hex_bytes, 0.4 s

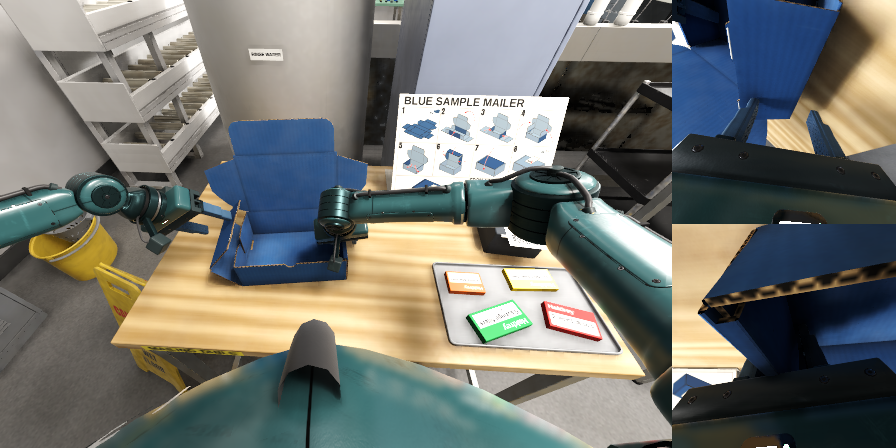R 20 514 423, 9 91 41, -99 13 -6, 38. L -270 428 405, 46 77 44, -84 54 -6, 64. Base. Head -4 47. Camera 1335, 0 73 68, 100 0 0

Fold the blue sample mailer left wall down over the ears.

800800800800800800A8088C66E94582680380573C800800800800800
